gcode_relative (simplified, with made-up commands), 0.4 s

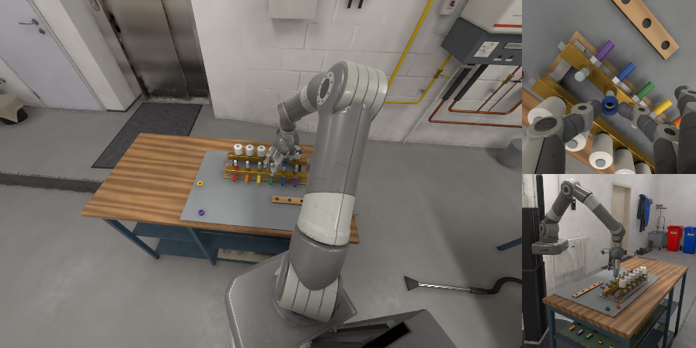R 586 -235 140, 0 -3 -100, -20 98 -3, 20, tips 0 -21 175, 30 100 175, 0 22 177, -30 95 176. Base. Head -22 51. Camera 11 127 861, 58 -24 -77, -38 -92 0

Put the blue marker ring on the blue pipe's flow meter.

G91 G1 X0.0 Y-0.2 Z-11.7 A0.0 B0.0 C0.0 S5.7
